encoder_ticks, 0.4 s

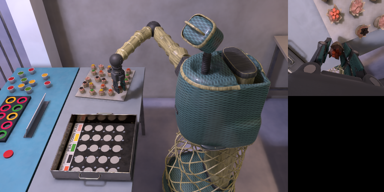R joints 116 81 69 135 95 89 -65, 499 -367 107, 1 1 -100, -88 -48 -1, 38. Torso joints 546. Base. Camera 530 1080 1261, -10 -75 -65, -98 18 -5
3364,2969,2828,3582,3133,3066,1303,38,546,0,0,2048

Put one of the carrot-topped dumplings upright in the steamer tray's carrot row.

3337,2816,2871,3534,3173,3035,1348,38,547,0,0,2048
